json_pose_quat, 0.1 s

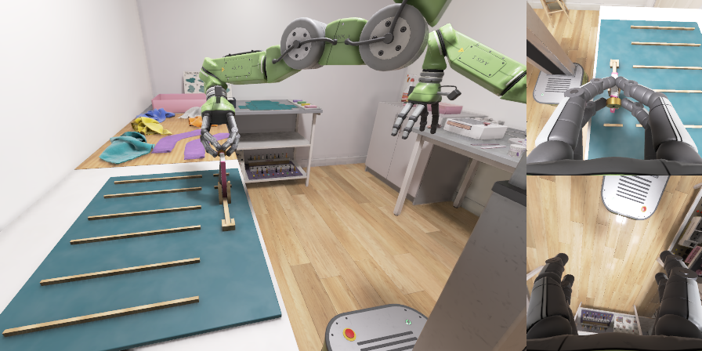R 333 -70 171, 0 0 -100, -28 96 0, 126, tips 18 -74 147, 18 74 147, -18 74 147, -18 -74 147. L 286 556 156, -72 -2 -70, -2 100 0, 0, tips 19 8 146, 18 -5 146, -18 -18 146, -18 18 146. Base. Camera -318 566 370, 88 -18 -44, -19 -98 2
{"right": {"position": [0.333, -0.070, 0.171], "rotation": [0.001, 0.141, -0.990, -0.001], "gripper": 0.126, "thumb": [0.018, -0.074, 0.147], "index": [0.018, 0.074, 0.147], "middle": [-0.018, 0.074, 0.147], "ring": [-0.018, -0.074, 0.147]}, "left": {"position": [0.286, 0.556, 0.156], "rotation": [0.388, 0.011, -0.922, 0.005], "gripper": 0.000, "thumb": [0.019, 0.008, 0.146], "index": [0.018, -0.005, 0.146], "middle": [-0.018, -0.018, 0.146], "ring": [-0.018, 0.018, 0.146]}, "base": [0.000, 0.000, 0.000]}

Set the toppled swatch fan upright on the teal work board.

{"right": {"position": [0.333, -0.071, 0.171]}, "left": {"position": [0.280, 0.555, 0.158], "thumb": [0.019, 0.006, 0.145], "index": [0.018, -0.002, 0.144], "middle": [-0.018, -0.014, 0.145], "ring": [-0.018, 0.014, 0.145]}}
